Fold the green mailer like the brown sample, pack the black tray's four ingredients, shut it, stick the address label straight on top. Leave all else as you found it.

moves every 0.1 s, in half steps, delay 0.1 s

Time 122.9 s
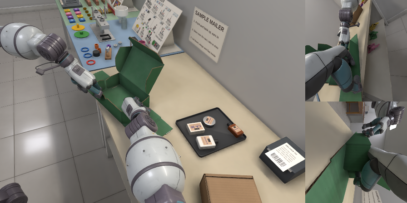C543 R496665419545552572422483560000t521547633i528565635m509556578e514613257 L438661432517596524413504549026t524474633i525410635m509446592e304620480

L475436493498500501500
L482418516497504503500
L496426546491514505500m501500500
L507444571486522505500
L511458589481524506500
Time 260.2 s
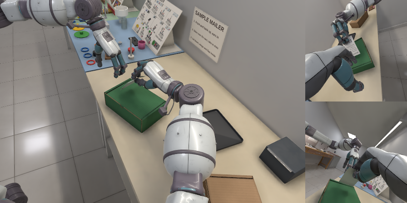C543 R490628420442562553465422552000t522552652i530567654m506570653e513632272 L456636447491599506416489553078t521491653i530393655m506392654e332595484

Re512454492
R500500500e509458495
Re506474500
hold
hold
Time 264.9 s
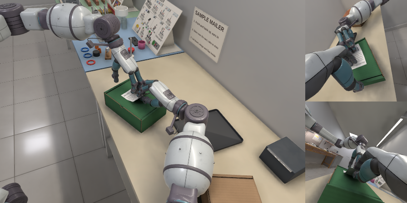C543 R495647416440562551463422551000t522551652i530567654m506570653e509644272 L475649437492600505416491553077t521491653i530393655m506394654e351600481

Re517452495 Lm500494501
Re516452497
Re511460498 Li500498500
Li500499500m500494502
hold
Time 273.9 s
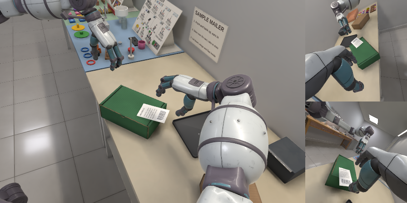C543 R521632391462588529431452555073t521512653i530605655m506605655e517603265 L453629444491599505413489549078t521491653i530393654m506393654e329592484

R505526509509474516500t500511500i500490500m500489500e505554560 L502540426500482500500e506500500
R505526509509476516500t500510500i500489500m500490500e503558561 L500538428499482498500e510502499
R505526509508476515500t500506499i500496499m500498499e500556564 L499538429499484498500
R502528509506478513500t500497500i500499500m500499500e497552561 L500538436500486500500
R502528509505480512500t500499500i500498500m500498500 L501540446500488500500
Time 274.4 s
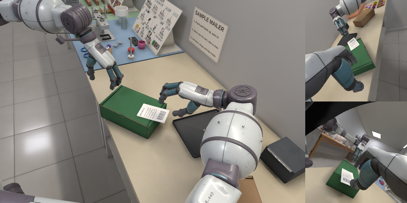C543 R521638393445580526429439536050t521523653i530593654m506594654e517615277 L453639426490599504407489536078t521491653i530393654m506393654e332592484

R502530506505484509500t500501500i500499500m500500501 L501542467
R501530504504488507500t501515498i500491499m500496499 L501538489499498498500
R500534503501492504500t500501500i500499500m500498500 L500530500
R500536503t500502500i500499500 L498522501
R500536500500498500500t499495501i500503501
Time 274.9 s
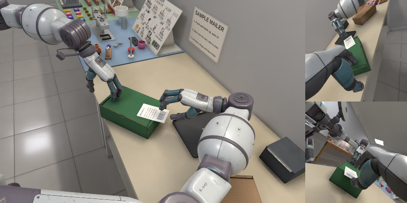C543 R521647394437574522430433525042t522528653i530589654m506591654e516623288 L453649420490599503406490531078t521491653i530393654m506393654e335596483

R500534500
R501522502i500501500
hold
R500500500
hold
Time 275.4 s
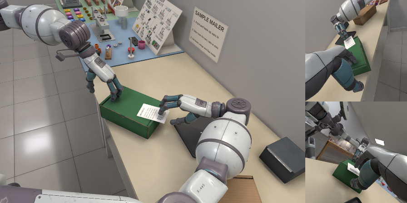C543 R521652394437574522430433524046t521525653i530591654m506591655e515626289 L453649420491600503405491531078t521491653i530393654m506393654e334597484

hold
Lm500499501
Li499500500
hold
R498500501499500498500t500503500i500499500m500498500
R488502508496500490500t500506500i500495500m500495500e505486496 L500508500m501499501
R479504513494500481500m500495500e506478492 L498510501i501500500
R474504512495500486500t500505500i500495500m500495500e505484490 L498510501m500498502
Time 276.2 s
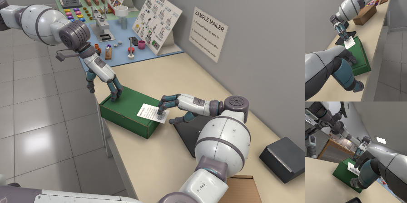C543 R520653395441578520426437526039t521528653i530588654m506588655e516625289 L453649420492600503405491531077t521491653i529393654m506394654e334597484

R478504508t500504500i500495500m500495500 Lm500498502
R490504504t500504500i500495500m500495500
R501504502t500504500i500495500m500495500
R506502500t500505500i500495500m500495500
R506500500t500505500i500495500m500499500 Lm500497501
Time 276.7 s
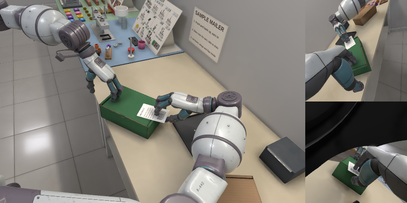C543 R516653396444581519424441527026t521535653i530580655m506582655e516623287 L453649420492600503405491531077t521491653i530393654m506394655e334597484

R504500499t500505500i500495500m500500499
R504500499t500505500i500495500 Lm500497501
R504498499t500505500i500500499
R506498500t500505500i500501500 Lm500496501
R504496502t500505500i500502500
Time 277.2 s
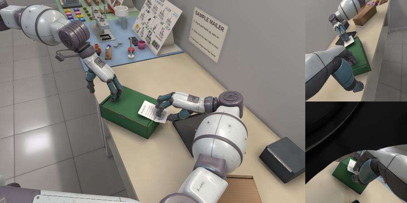C543 R517653396444581519424441527016t522542654i530576654m506581654e516623287 L453649420492600503405492531077t521491653i530393654m506394655e334597484

Rt500505500
R500498500t500505500
R502498499t500505500 Lm500496501
R503498500t500501499i500498500 Lm500495501
R503498500t500505498i500495499m500497500
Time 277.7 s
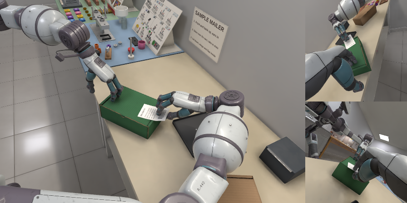C543 R518652396444581519424441527009t522550654i530577655m506581654e516623287 L453649420492600503405491531078t521491653i530393654m506393654e334597484

R501488502t499502500i500497500
R498476501i500496500m500495500
R494466502i500501500m500495500
R491460505m500495500
R487458506m500495500e503480497
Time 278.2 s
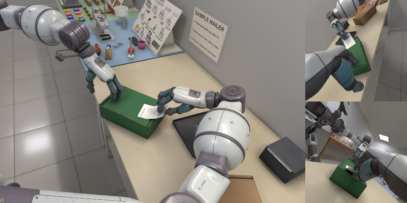C543 R517645396444581519424441527002t521551653i530573654m506575654e517621287 L453649420492600503405491531078t521491653i530393654m506393654e334597484

R486462505m500495500e504482499
R493478504i500501500m500495500e502488496 Lm499495502
R497496503m500495500e501498502
Rt500502499m500500499 Lm500495502
Rt501506498i500497500m500499499
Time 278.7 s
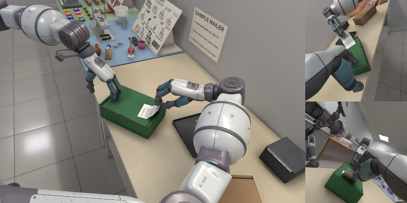C543 R514639397444581519424441527001t521551654i530576654m506570655e517618287 L453649420492600503405491531078t521491653i530393654m506393655e334597484

Ri500497499 Lm500494501
Rm500498499
R503502500
R504502502m500497499 Lm500494501
hold
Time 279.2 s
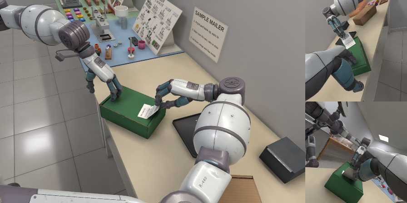C543 R515639397444581519424441527000t521553653i530573653m506571654e517618287 L453649420492600503405491531078t521491653i530393654m506393654e334597484

Ri500499500
hold
hold
R498502501t500502499m500499499
R497504503t500501500i500501500m500501500
R497504503t500499500 Lm500494501
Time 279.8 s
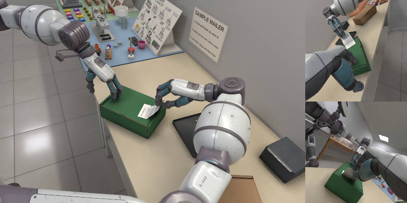C543 R514639397444581519424441526000t522553653i530572653m506570654e517618287 L453649420492600503405491531078t521491653i530393654m506393654e334597484

R494504502i500501500
R493506504t500498500i500502500m500501500
R493508504t500498500m500502500 Lm499493502
R495510504t500493500i500505500m500505500
R497508503t500488500i500505501m500504500
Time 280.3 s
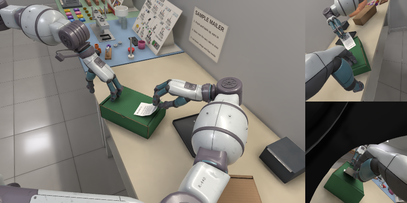C543 R512640398444581519424441527002t521551653i530575654m506572654e517619287 L453649420492600503405491531078t521491653i530393654m506393654e334597484

R498506501t500487500m500502500
Rt500489500
Rt500493500
Ri500499500 Lm500493501
Rt500499500i500498500
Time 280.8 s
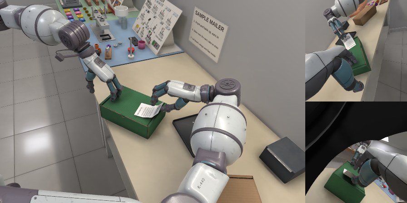C543 R512641398444581519424441527021t521536653i530579654m506576654e517620286 L453649420492600503405491531078t521491653i530393654m505393655e334597484

Rt500501500i500497500
Rt500503501i500497500
Rt500504501
hold
Rt500503500
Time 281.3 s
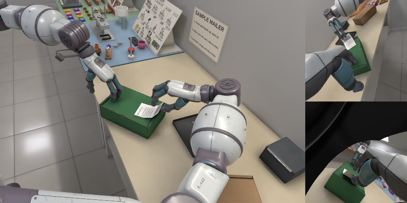C543 R512641398444581519424441527018t521537654i530576654m506575654e517620286 L453649420492600503405491531078t521491653i530393654m506393654e334597484

Rt500503500
hold
hold
Rt500501499
Rt500502499m500499500
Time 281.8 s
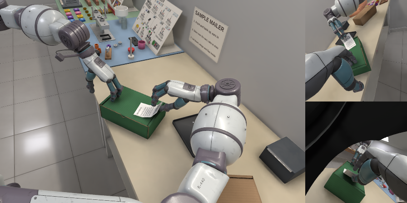C543 R512641398444581519424441527014t522541654i530576654m506575654e517620286 L453649420492600503405491531078t521491653i530393654m506393654e334597484

Rt500501500i500496500m500496500
R504502502t500499500m500495500
R506502500i500495500m500495500
R506502500i500495500m500495500
R504502499i500495500m500495500
